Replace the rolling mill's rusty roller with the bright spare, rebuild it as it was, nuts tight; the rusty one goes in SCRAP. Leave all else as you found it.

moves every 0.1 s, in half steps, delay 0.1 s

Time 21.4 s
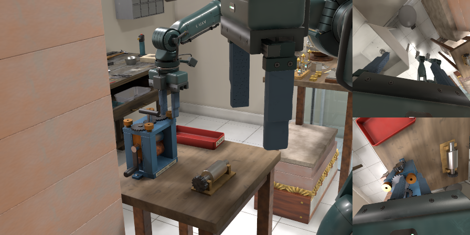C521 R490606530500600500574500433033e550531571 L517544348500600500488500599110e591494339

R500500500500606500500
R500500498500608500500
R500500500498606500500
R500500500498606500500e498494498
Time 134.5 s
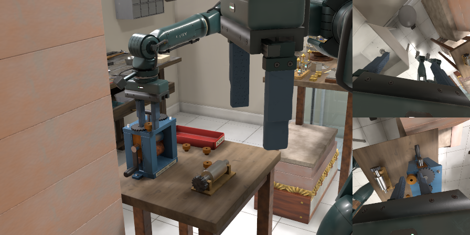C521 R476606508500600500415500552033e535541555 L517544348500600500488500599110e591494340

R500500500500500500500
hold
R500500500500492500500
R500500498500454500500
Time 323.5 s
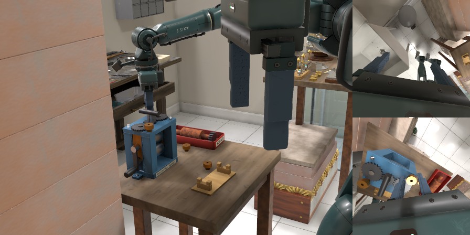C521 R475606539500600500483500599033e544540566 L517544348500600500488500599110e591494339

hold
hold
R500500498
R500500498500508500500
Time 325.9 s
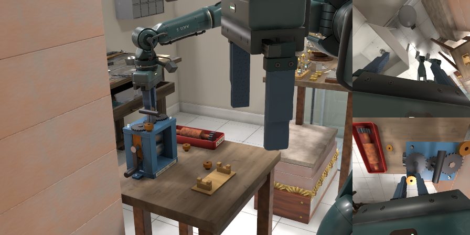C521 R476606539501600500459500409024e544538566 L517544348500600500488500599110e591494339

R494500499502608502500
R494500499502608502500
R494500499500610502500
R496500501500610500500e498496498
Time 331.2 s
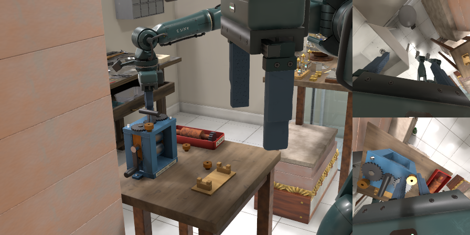C521 R475606539500600500484500599025e544540566 L517544348500600500488500599110e591494339

hold
R500500498500508500500
R500500498500546500500
R500500498500586500500e498494498 Le500502500
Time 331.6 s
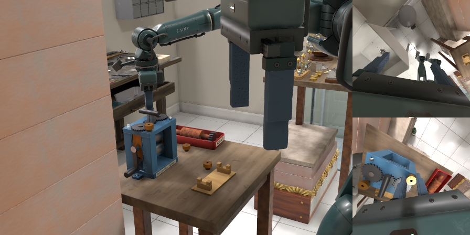C521 R475606539500600500486500599024e544540566 L517544348500600500488500599110e591494339

R500500498500604500500
R500500498500606500500
R500500498498608500500
R501500496498608500500
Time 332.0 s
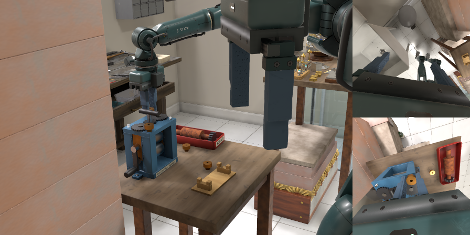C521 R475606540500600500563500578024e544539566 L517544348500600500488500599110e591494339

R499500496498608500500e500494498
R499500496498608500500
R499500496498608500500
R499500496500608500500
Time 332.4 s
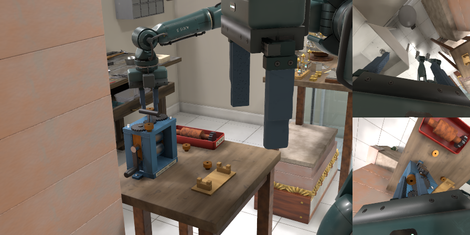C521 R475606540500600500600500506024e544539566 L517544348500600500488500599110e591494339

R497500495500608500500
R497500495500610502500
R497500495500608502500e498494498 Le500500502
R495500495500608502500
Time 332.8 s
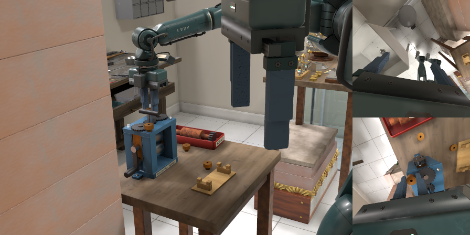C521 R475607540501600501579500439024e544539566 L517544348500600500488500599110e591494339

R495500495500608502500
R494500497500608502500
R494500497500610502500
R494500497500608502500e498494498
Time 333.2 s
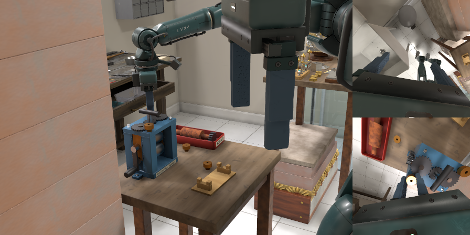C521 R476607539501600500499500400024e544538566 L517544348500600500488500599110e591494339

R494500499500610502500
R494500499502610502500
R494500499502608502500
R494500499500608500500
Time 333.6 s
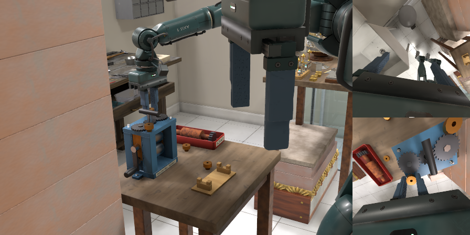C521 R475607539501600500433500426024e544538566 L517544347500600500488500599110e591494339

R494500499500608500500e497494495
R496500501500610500500
R496500501500608500500
R496500501500610500500
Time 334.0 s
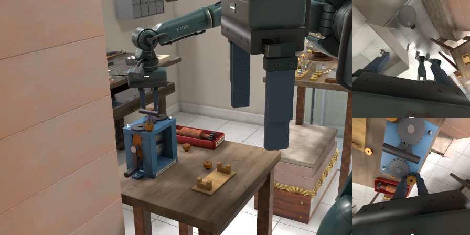C521 R475607539500600500400500498024e544537566 L517544347500600500488500599110e591494339

R498500502500608500500
R498500500500602500500
R498500500500564500500e498494498
hold
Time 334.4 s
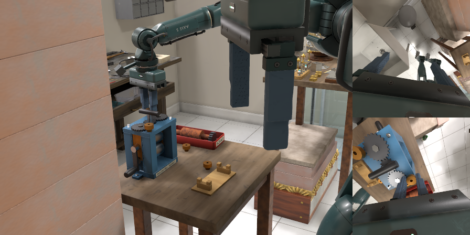C521 R475607539500600500433500575024e544537566 L517544348500600500488500599110e591494339

hold
hold
R500500500500500500510
R500500500500500500509
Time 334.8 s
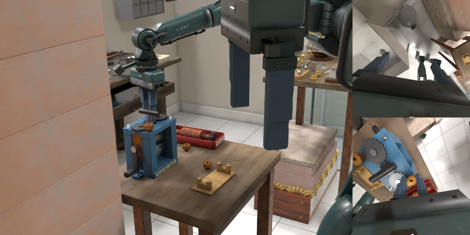C521 R475607539500600500436500577024e544536566 L517544348500600500488500599110e591494339

hold
hold
R500500500500492500500
R500500500500456500500
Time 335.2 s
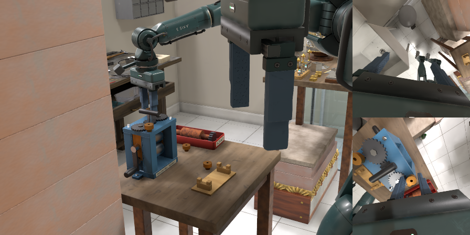C521 R475607539500600500436500577033e544536566 L517544348500600500488500599110e591494339

R500500500500418500500
R500500500502402500500
R500500500502400500500
R500500500500398500500
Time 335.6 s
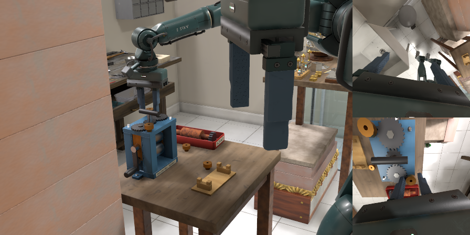C521 R475607539500600500406500535033e544537566 L517544348500600500488500599110e591494339

R500500502500398500500e500498500
R500500502500398500500
R500500500500398500500
R500502500500398500500
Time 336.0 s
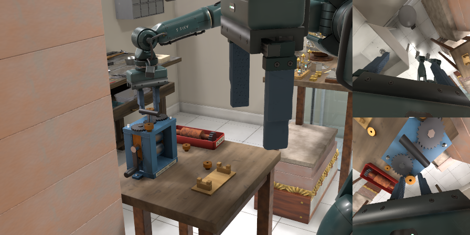C521 R475607539500600500414500450033e544537566 L517544348500600500488500599110e591494339

R500500500500398500500
R500500500500396500500
R500500500500398500500e502498500
R500500500500398500500
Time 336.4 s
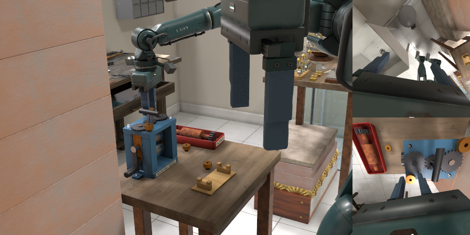C521 R475607539500600500465500406033e544538566 L517544348500600500488500599110e591494339

R500500498500398500500
R500500500500398500500
R500500500500406502500
R500500500500442500500
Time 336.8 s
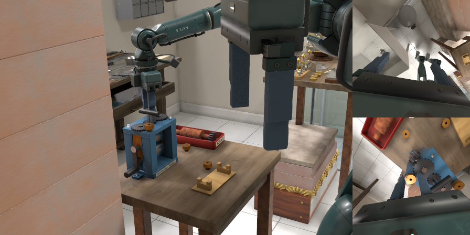C521 R475607539500600500550500413033e544539566 L517544348500600500488500599110e591494339

R500500500500480500500
hold
hold
R500500502500500500467
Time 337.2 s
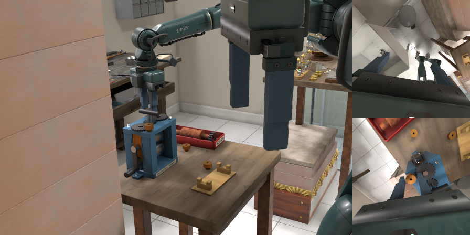C521 R475607539500600500564500423033e544539566 L517544348500600500488500599110e591494339

hold
R500500500
hold
R500500500500508500500
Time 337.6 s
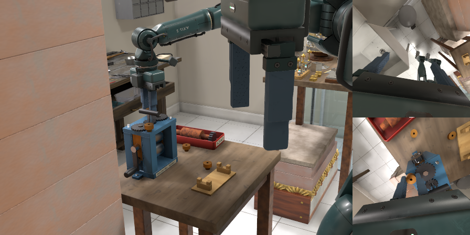C521 R475607539500600500564500423024e544539566 L517544348500600500488500599110e591494339

R500500500500544500500e498494498
R500500500500580500500
R500500500500596500500
R500500500500600500500
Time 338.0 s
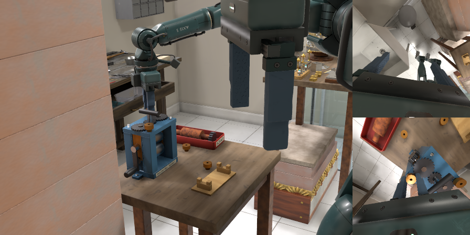C521 R475607539500600500536500407024e544538566 L517544348500600500488500599110e591494339

R500500498500600500500
R500500498500600500500e498494498
R500500498500600500500
R501500496500600500500
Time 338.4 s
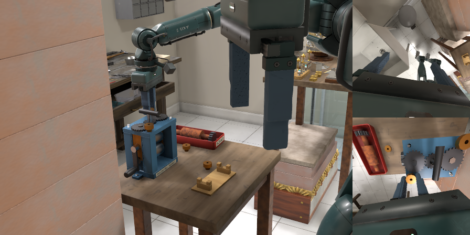C521 R475607540500600500452500412024e544538566 L517544348500600500488500599110e591494339

R501500496500598500500
R501500496500600500500
R499500496500600500500e500494498
R499500496500598500500
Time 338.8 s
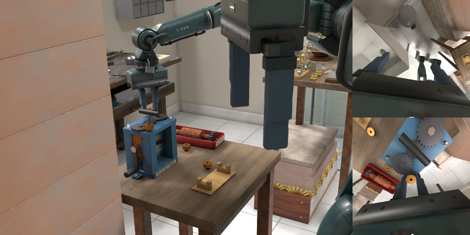C521 R475607540500600500405500470024e544538566 L517544348500600500488500599110e591494339

R499500494498600500500
R497500493498594500500
R497500495500562500500
hold
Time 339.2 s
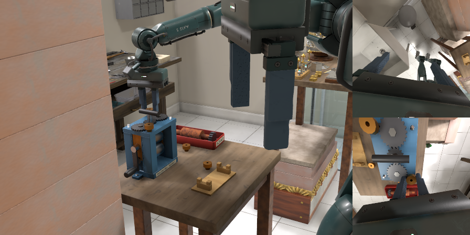C521 R475607539501600500405501531025e544537566 L517544348500600500488500599110e591494339

hold
R498500500500502502500
hold
hold
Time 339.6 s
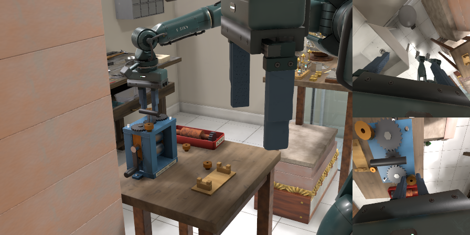C521 R475607539501600500409500541025e544537566 L517544348500600500488500599110e591494339

R498500500500500500513
hold
hold
hold
R502496500500494500500
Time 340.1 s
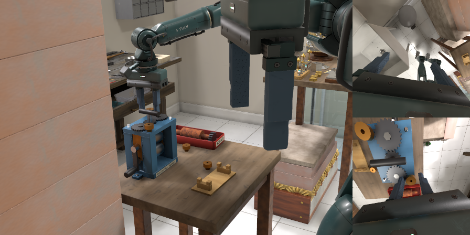C521 R475607539500600500409500541038e544537566 L517544348500600500488500599110e591494339

R504474499500460500500
R511454495500424500500
R531460484500404500500e520478517
R550480473500398500500
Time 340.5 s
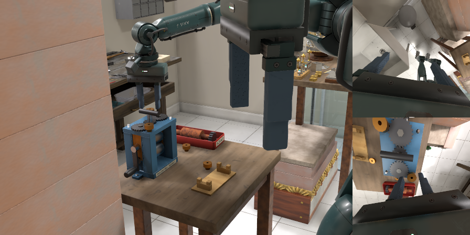C521 R476601538500600500401500512038e545536567 L517544348500600500488500599110e591494339

R559498468500396500500
R559510468500396500500
R559520466500396500500
R557524468500396500500
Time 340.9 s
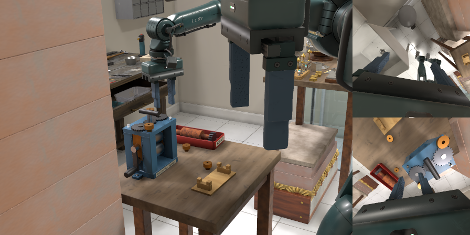C521 R488600532500600501422500437038e551535572 L517544348500600500488500599110e591494339

R557530470500394498500e516504512
R555536471500394498500
R546542472500396500500
R544550476500396500500
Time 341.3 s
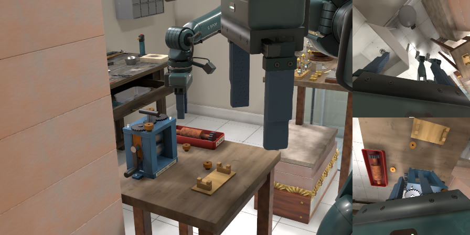C521 R501606525500600501492500400038e555536575 L517544348500600500488500599110e591494339

R535556481500398500500
R531560484500396500500e494514499
R529562484500394498500e491508495
R529562484500396500500
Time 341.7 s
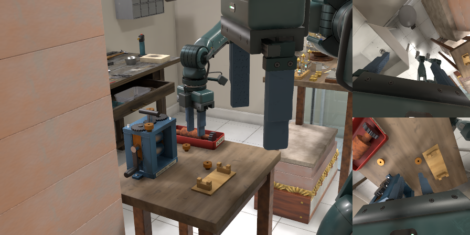C521 R509618520500600500566501425038e555540576 L517544348500600500488500599110e591494339

R526558486500402500500
R524550487500414500500
R513530492500450500500
R504510499500484500500
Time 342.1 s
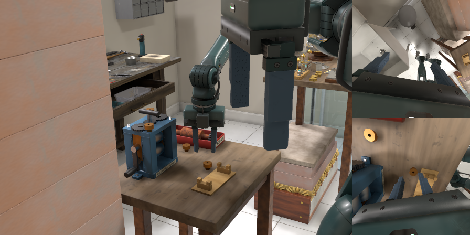C521 R515631517500600500599500489038e553544574 L517544348500600500488500599110e591494339

hold
R500498500
hold
hold
R500518500
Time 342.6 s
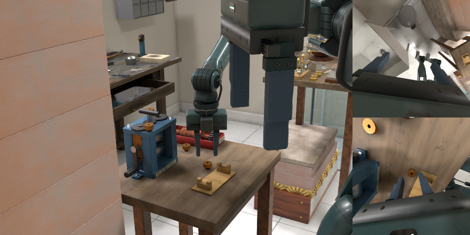C521 R516632517500600500600500496038e553544574 L517544348500600500488500599110e591494339

R500536500
R500542500
R500536502
R502522500
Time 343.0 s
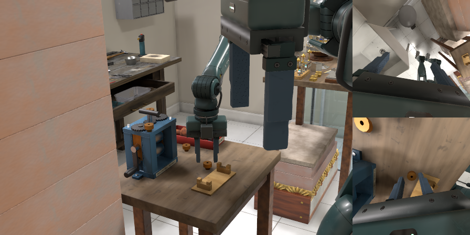C521 R516638517500600500600500496038e551547572 L517544348500600500488500599110e591494339

hold
R500500500
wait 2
R500500500500500500462
hold
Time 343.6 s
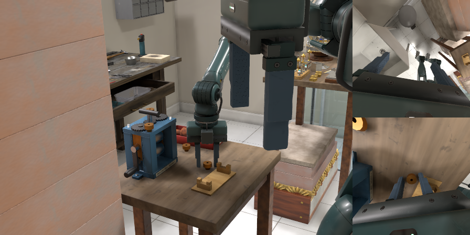C521 R516641517500600500600500496038e551548572 L517544348500600500488500599110e591494339

hold
hold
hold
hold
R500486500
